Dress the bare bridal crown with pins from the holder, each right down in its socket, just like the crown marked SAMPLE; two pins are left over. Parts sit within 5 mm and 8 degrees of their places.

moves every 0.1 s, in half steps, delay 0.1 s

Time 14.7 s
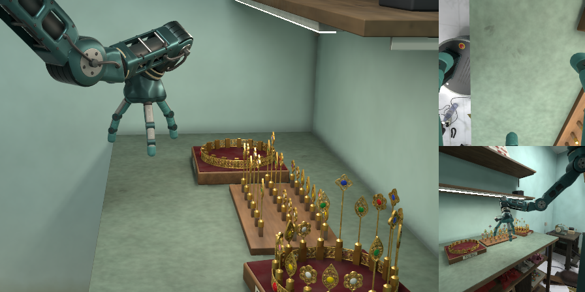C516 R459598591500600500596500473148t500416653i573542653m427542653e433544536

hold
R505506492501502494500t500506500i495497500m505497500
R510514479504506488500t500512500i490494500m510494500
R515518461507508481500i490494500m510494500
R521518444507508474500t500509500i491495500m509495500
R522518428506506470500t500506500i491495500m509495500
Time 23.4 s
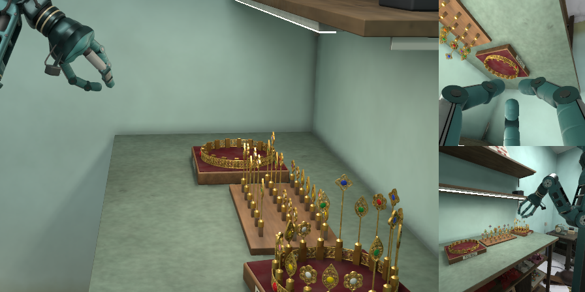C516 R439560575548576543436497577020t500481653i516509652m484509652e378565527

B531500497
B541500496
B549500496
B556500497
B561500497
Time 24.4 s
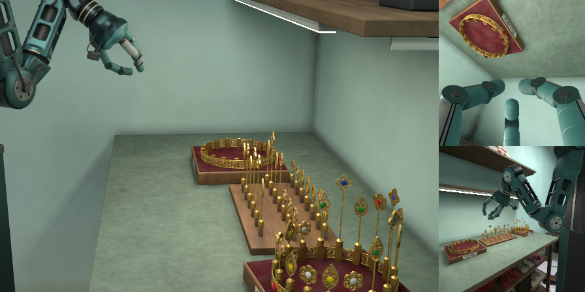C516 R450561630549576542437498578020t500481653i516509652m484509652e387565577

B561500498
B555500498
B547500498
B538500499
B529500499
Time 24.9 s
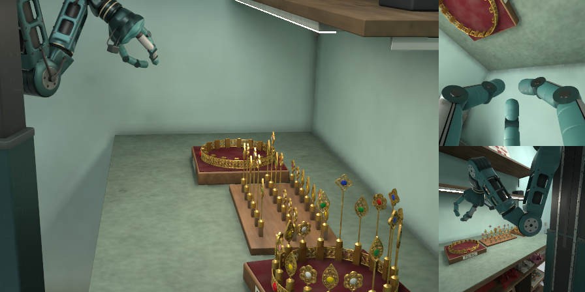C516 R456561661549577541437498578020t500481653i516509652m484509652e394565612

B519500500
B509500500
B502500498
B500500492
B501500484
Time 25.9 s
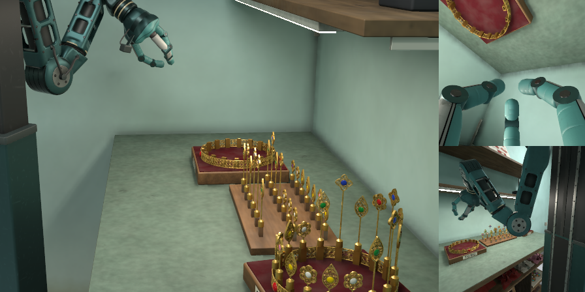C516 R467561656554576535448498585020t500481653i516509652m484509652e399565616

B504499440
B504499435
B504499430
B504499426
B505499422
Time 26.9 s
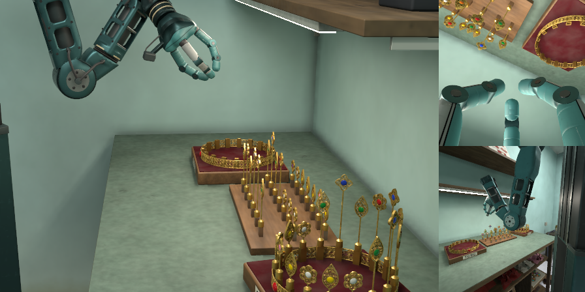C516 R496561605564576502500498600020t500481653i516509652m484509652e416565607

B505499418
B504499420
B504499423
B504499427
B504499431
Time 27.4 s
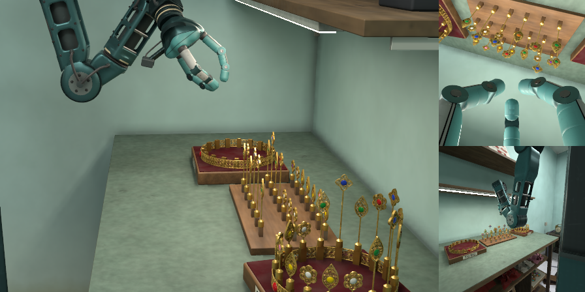C516 R498561570562576481532498595020t500481653i516509652m484509652e424565597

B504499436
B503499442
B503499448
B502499455
B502499462
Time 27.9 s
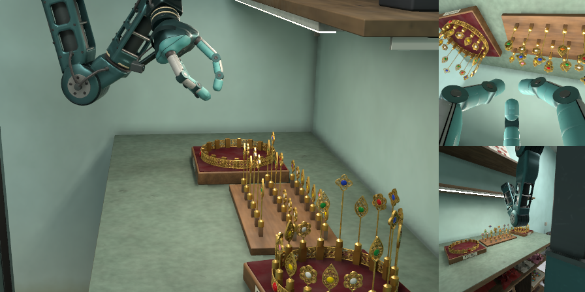C516 R493561548556576468552498586020t500481653i516509652m484509652e426565590

B502499469
R501500502 B501499476
B501499484
R501500502 B500499492
hold
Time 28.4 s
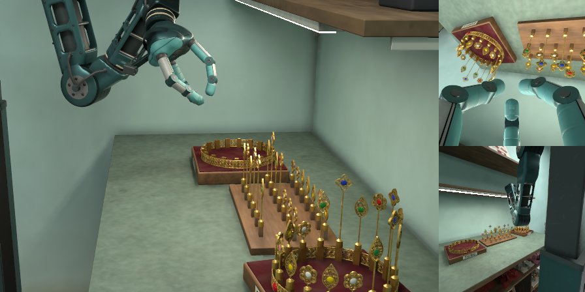C516 R490561540553576464558498581020t500481653i516509652m484509652e427565587

hold
hold
hold
B500500500
R500504500
R500516500e500516500
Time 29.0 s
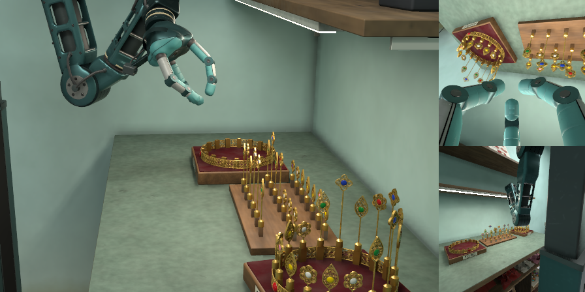C516 R490561540553576464558498581020t500481653i516509652m484509652e427565587

R500530500e502532499
R500540500e502542499
R500548500e494544502
R500554500e491544504
R500546500e496542501
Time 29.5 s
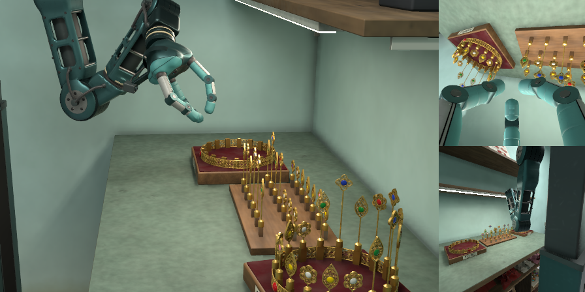C516 R490571540553576464558498581020t500481653i516509652m484509652e426573587

R500540500e500540500
R500540500e500540500
R500540500e500540500
R500540500e502540499
R500538500e503540501
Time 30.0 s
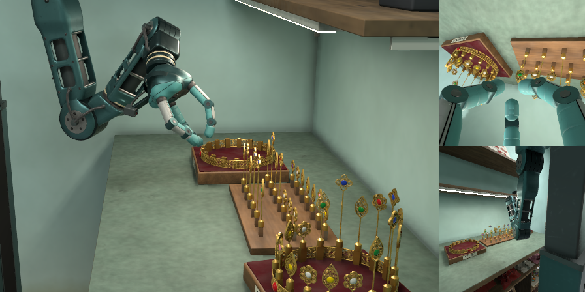C516 R490583540553576464558498581020t500481653i516509652m484509652e425584587

R500538500e502540499
R500538500e502540499
R500540500e502540499
R500536500e504540499
R500528500e512538497
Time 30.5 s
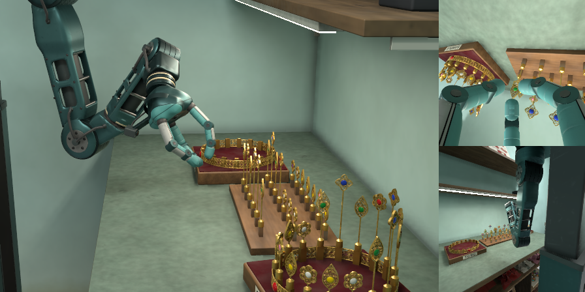C516 R490594540553576464558498581020t500481653i516509652m484509652e425595587

R501514502e511524498
hold
R500502500
hold
hold
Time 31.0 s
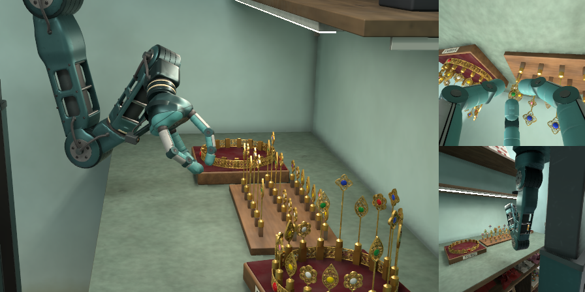C516 R490596540554576464558498581020t500481653i516509652m484509652e427601587

R503500498
R518496488500498507500
R537492476499496517500
R555488464500494526500
R570486457502492529500
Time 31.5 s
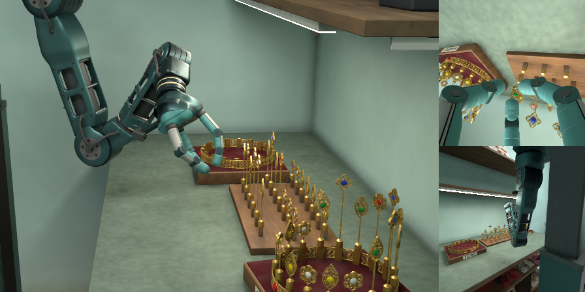C516 R497595536545582465556504583020t500481653i516509652m484509652e438597583

R580484455505490533500
R587486458507490536500
R591490464509492535500
R594494472510494534500
R590500484512494530500
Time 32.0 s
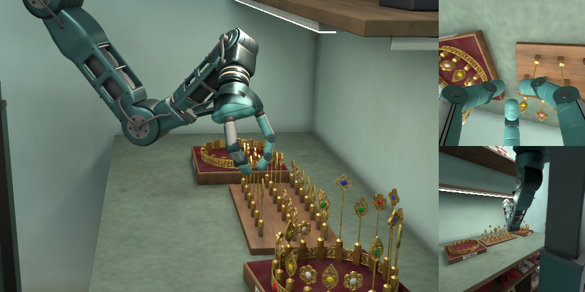C516 R517592526521594473547514587020t500481653i516509652m484509652e461584574

R585506495515496526500
R572510503513500520500
R556512509513500516500
R533508510509500506500
hold
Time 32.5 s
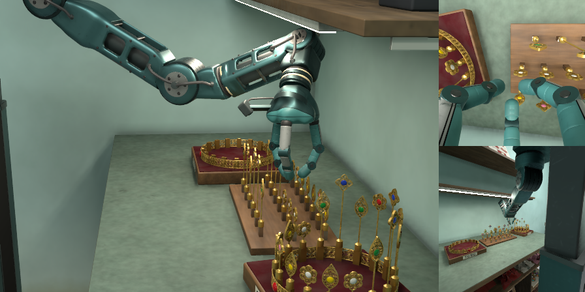C516 R536594526501599486542513590020t500481653i516509652m484509652e481560569

R501502502
R500502500500500500500
hold
R500500500
hold
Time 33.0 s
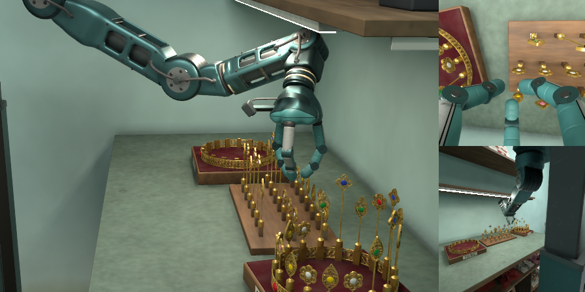C516 R536595526501599486543512590020t500481653i516509652m484509652e483557569

R498504501
R501530504
R503562505
R503578505
R501578502t500502500i498499500m502499500
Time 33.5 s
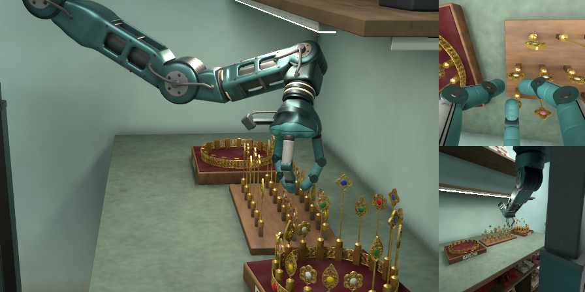C516 R536603527501599486543512590020t500481653i516509652m484509652e482559569

R500562500t500505500i496498500m504497500
R500542500t500505500i496497500
R500520500t500505500i495497500m505497500
Rt500505500i495497500m505497500
R500500500t500505500i495497500m505497500
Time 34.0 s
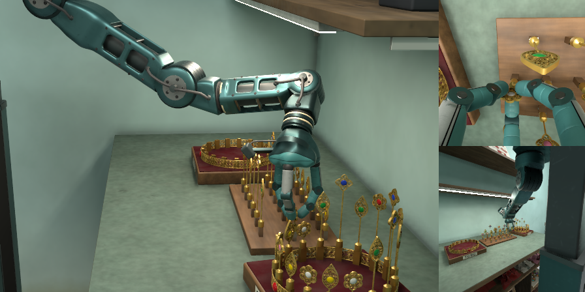C516 R537615527501599486543512590010t500487653i511507653m489506653e480562570

Rt500505500i495497500m503498500
Rt500500499i494497499m500500499
Rt500503498i496498497m505497497
Rt500507496i491495494m512493493
R500498500t500512494i486492490m518490490
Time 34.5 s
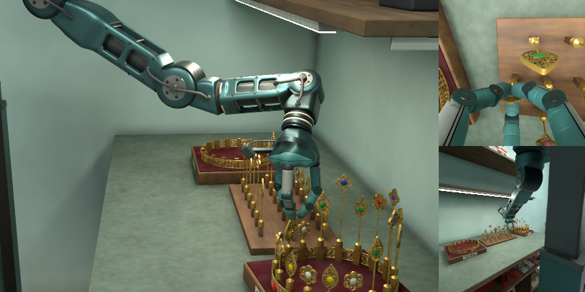C516 R536615527501599486543512590003t500490652i507504653m490506653e480562570

R500482500t500513493i484491489m519489488
R499462498497500499500
R485436491489496502500
R464416485483492506500t500511494
R447410489475488509500
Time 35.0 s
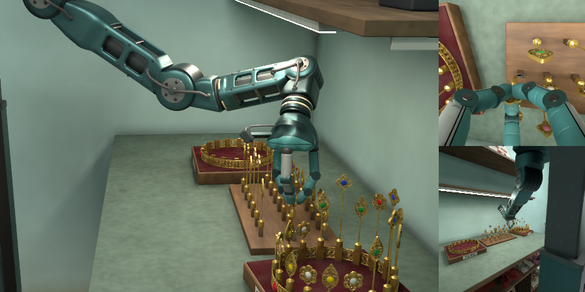C516 R534605525500598481541517590000t500493651i506503652m491505653e480563571

R435412499468486514500
R428424525468482516500
R427438553470478517500
R437460579478474517500
R452478598484470520500
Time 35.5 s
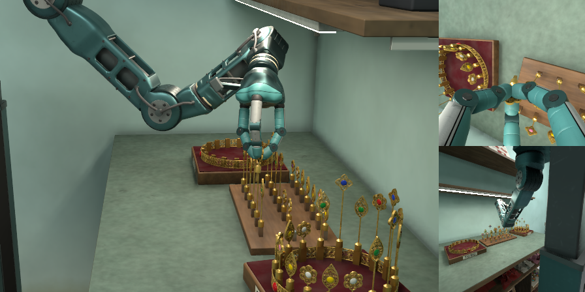C516 R515584534495589455519545587000t500493651i506503652m491505653e469579583

R468494609490466518500
R480504611497464517500
R488510613503464515500
R491512614506464513500
R492516613508464512500
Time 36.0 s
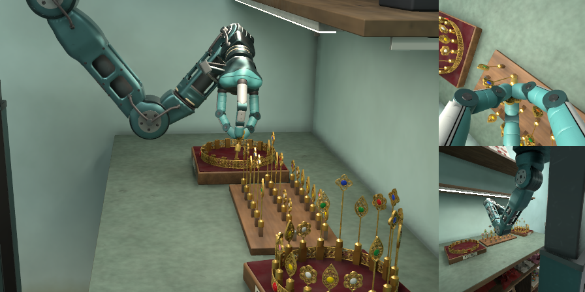C516 R510585563499587451484548586000t500493651i506503652m491505653e459587599

R494516611509462511500
R496516610511462510500
R498518611512464507500
R498518611513464506500
R497518609516464506500
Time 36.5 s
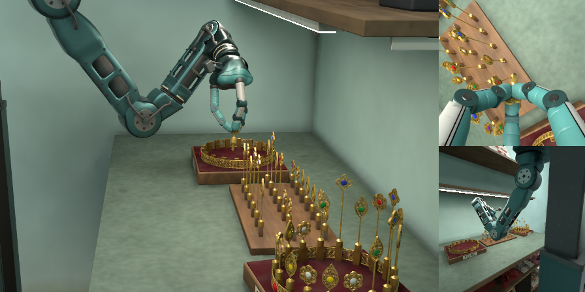C516 R509589591507591459454539580000t500493651i506503652m491505653e454589609

R497518609516464506500
R500518610515464505500
R500518610517466503500
R500516610518466505500
R500516610518466505500
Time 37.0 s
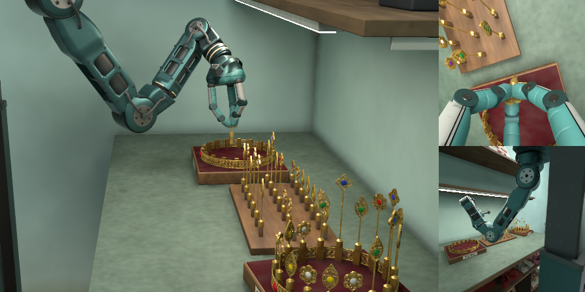C516 R509594624513596477426525563000t500493651i506503652m491505653e449588620

R499516608518464505500
R499518608519464504500
R500518610519466504500
R500518610519468504500
R500516605518470502500
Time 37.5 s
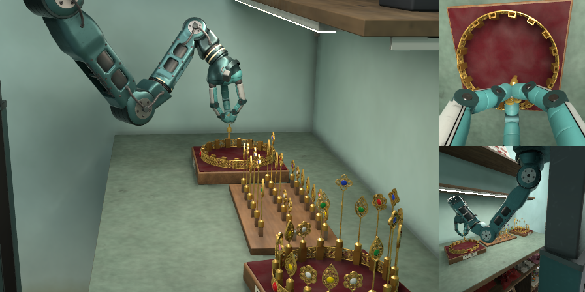C516 R508599655513599497409513539000t500493651i506503652m491505653e448585627

R501514585516474502500
R503508563513478498500
R502504532509488499500
R501502509
R502500499
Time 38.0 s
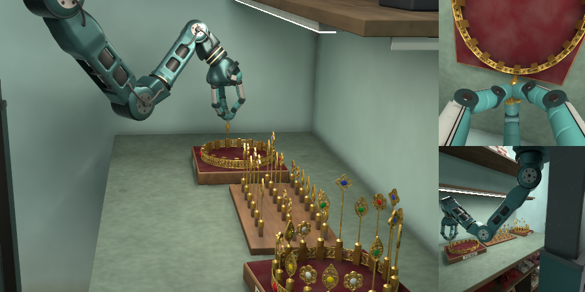C516 R508602669512599508404509525000t500493651i506503652m491505653e447584630

hold
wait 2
R500502500
R499506498502498499500
R499510498
R499512498
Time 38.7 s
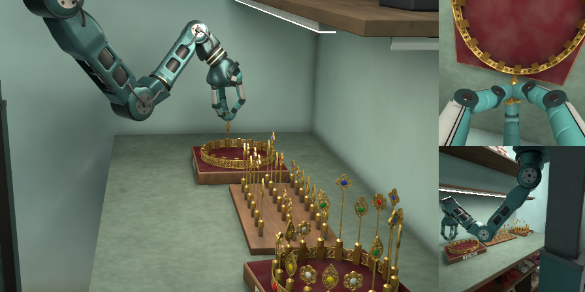C516 R509602669512599509404510525000t500493651i506503652m491505653e447584629

R500512500
R500512500
R500510500
R500510500
R500512500
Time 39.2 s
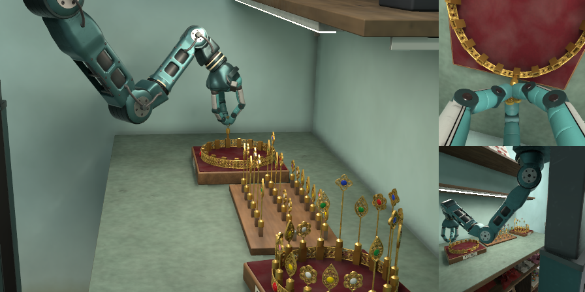C516 R508606669512599509404510525000t500493651i506503652m491505653e446586628

R499512498
R500510500
R500510500
R500512500
R500510500
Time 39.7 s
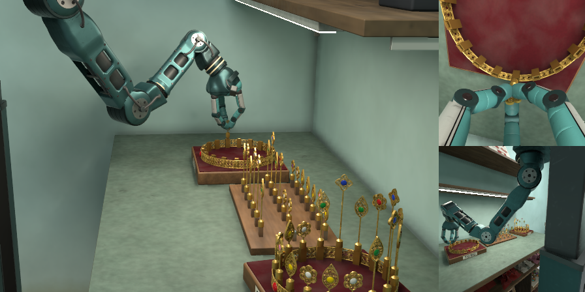C516 R508608669512599509404510525000t500493651i506503652m491505653e445587627

hold
hold
Rt500510495i487492491m517490489
Rt500503497i494497495m509495493
Rt500493500i505503499m499501498
Rt500489501i510506501m494504500
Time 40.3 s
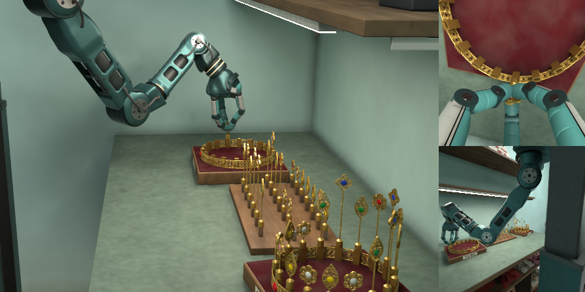C516 R508609669512599509404510525002t500491651i507504651m490506652e445587627

Rt500489502i511506502m493504501
Rt500492502i509505502m493504501
Rt500498501i503502501m497502501
hold
R500494500t500501500m501499500
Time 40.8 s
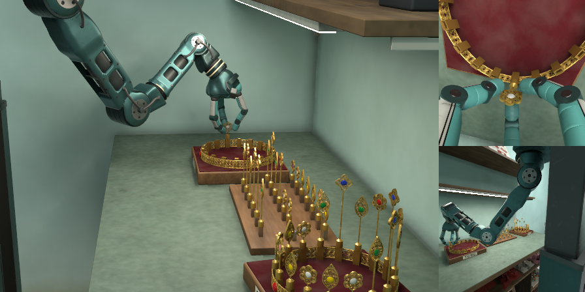C516 R508610669512599509404510525023t500481653i517510653m483510653e445587627

R500482500
R502468499
R501456497500502500500
R504452488499504498500
R510452467495506496500
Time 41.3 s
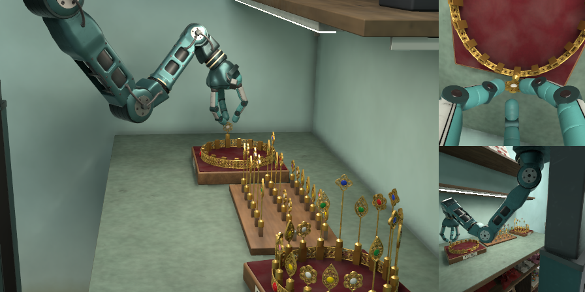C516 R509602669513599509404510526021t500481653i517510653m484509653e446585629

R515454447494508494500
R518458426492508495500
R523462411491510497500
R528464403490512495500
R530468399488512493500
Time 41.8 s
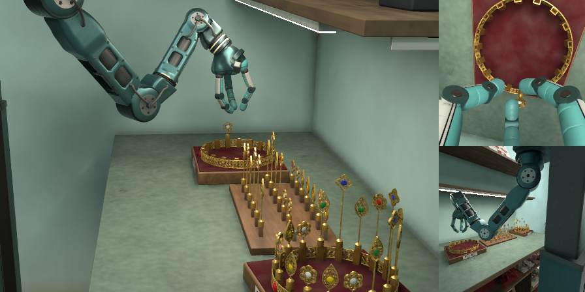C516 R514591650517598501407516532021t500481653i517510653m484509653e451584626

R529474395487512492500
R529480395490512492500
R532484395490514492500
R534486394490514492500
R534490394492514491500
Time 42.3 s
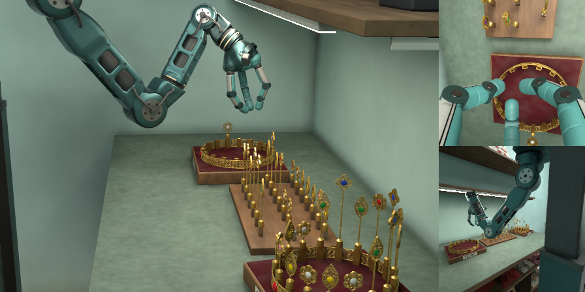C516 R522584622524597490413526541021t500481653i517510653m484509653e456585617

R535494396493514490500
R535498396495514492500
R537500395496516493500
R537504395498516494500
R538510397499516496500
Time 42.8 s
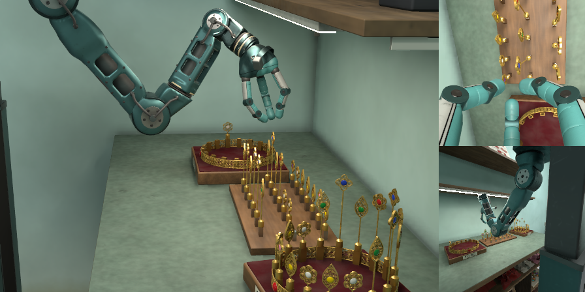C516 R532583593528594482421534551021t500481653i517510653m484509653e460586604

R538516397502516496500
R538520397503516498500
R538522397506516501500
R539526398510516505500
R539532398513516508500
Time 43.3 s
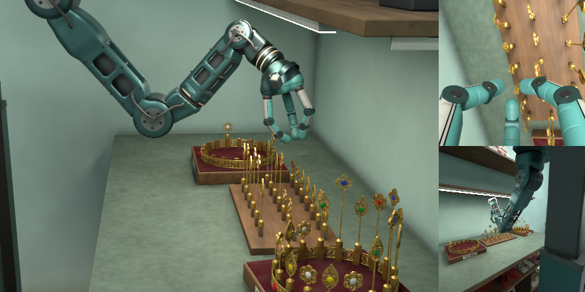C516 R543589562525595482430530565021t500481653i517510653m484509653e466582587

R537536399513518513500
R534538402515518516500
R531538408515516516500
R527538418515514516500
R524536427514512517500
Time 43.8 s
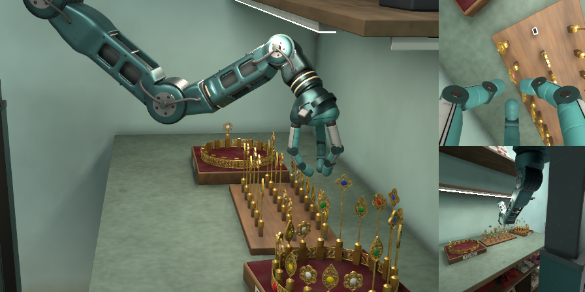C516 R551599539510599493438512577021t500481653i517510653m484509653e474571575

R519530442512510514500
R513520461508508509500
R505508482
hold
R501500502
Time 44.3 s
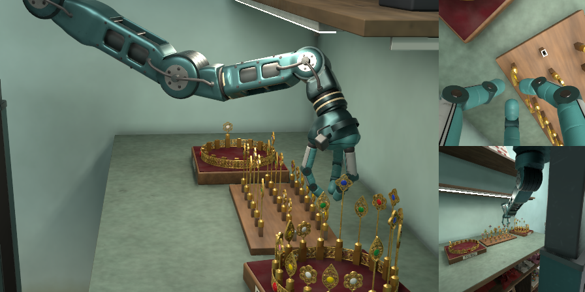C516 R554605527500600501443500582021t500481653i517510653m484509653e482555565

hold
R501500502
hold
R498502501
R499518503501500502500
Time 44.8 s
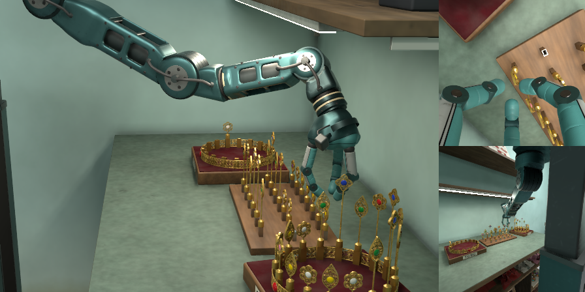C516 R554605528500600500443500582021t500481653i517510653m484509653e482556565

R501540504t500503500i498499500m502499500
R501546504t500506500i495497500m505497500
R499542503
R500526500t500506500i495497500m505497500
Rt500506500i495497500m505497500
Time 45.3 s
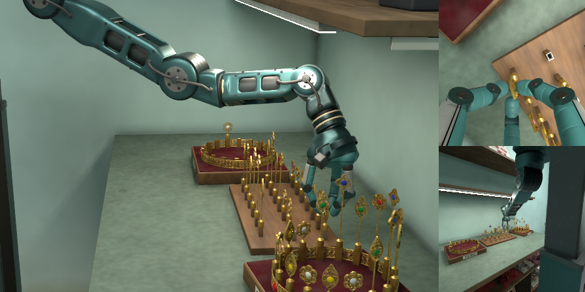C516 R554614528499600501443499582011t500487653i513507653m488507653e482556565

R500500500t500506500i495497500m505497500
Rt500506499i497498499m506497499
Rt500503498i496497497m504498497
Rt500507496i489494493m509495494
Rt500511493i483490489m514492490
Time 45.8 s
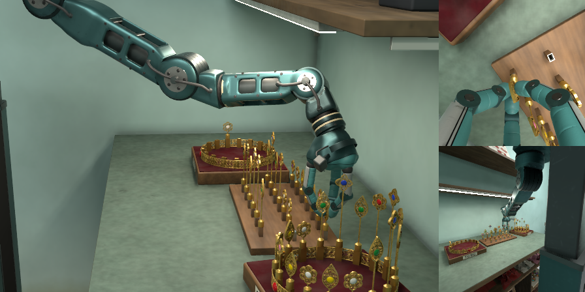C516 R554615528500600501443499582003t500492653i511506653m492504653e482556565

Rt500512493i481489488m515491490
R500492500
R500486500
R500478500499502498500i483490489
R497474499501504497500m514493491
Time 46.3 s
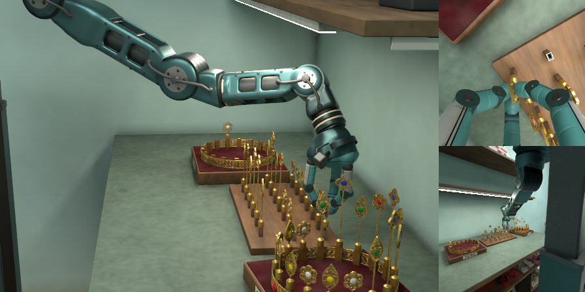C516 R554612528500600500443500582000t500493652i509505652m494504652e482557565

R491472501503510493500
R481470503507518488500
R473470506509524485500
R468468509510528482500
R465468516511532481500
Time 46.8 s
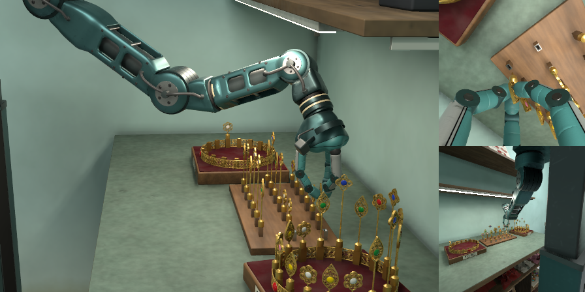C516 R549604530513599505459501591000t500493652i509505652m494504652e476566566

R464468519512532482500i482489489m514493491
R468468521515530483500m514493491
R470468524516530480500i483489489m514493491
R473470527516530480500m514494492
R478472531517528482500t501511494m514494491
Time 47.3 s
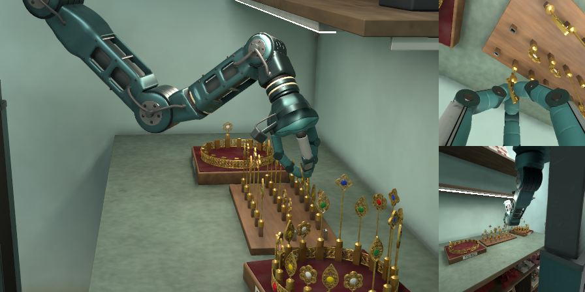C516 R541596535531594511484494598000t500493652i509505653m494504652e469574568

R482474535517528482500t501511494m514494491
R485478536517528479500t501511494i483489488m514494491
R486480538517526479500t501511494m514494492
R487482542517524479500t501511494m514494492
R488484544519524478500t501511494m514494492
